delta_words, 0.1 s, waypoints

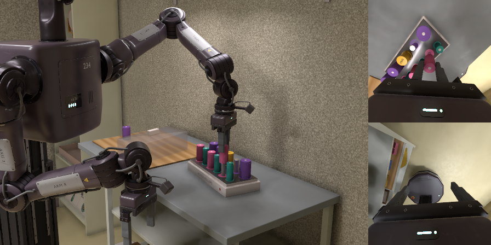R -118 566 1036, 0 100 0, -42 0 -91, 110. L 135 458 1422, 0 100 0, -46 0 -89, 29. Base. Camera 605, 0 25 97, 100 0 0

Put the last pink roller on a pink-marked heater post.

R right 0 tipaway 0 L down 27 away 1 tipaway 0 close 9 B500500500
